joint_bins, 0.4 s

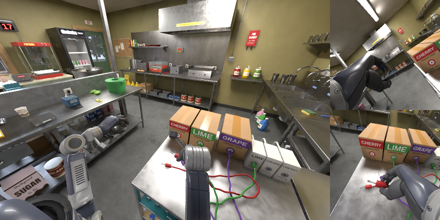R joints -68 44 38 101 -35 -92 45, 481 81 169, 9 45 -89, 93 -36 -9, 12, tips 15 33 124, 24 61 126, 5 59 125, -10 43 55, -22 42 51. L joints 57 28 -8 108 64 -72 -37, 505 409 257, 70 -11 -70, -70 10 -71, 29, tips 15 -25 125, 24 -69 126, 7 -69 125, -10 -40 66, -22 -39 59. Torso joints 640. Base. Camera 119 33 638, 82 29 -49, 33 -94 0

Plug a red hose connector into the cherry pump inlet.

140 185 141 146 75 84 117 0 128 128 128 128 128 128 128 128 128 128 128 128 128 128 128 128 128 128 128 128 128 128 78 128 128 128 128 128 128 128 128 128 128 128 128 128 128 128 128 128 128 128
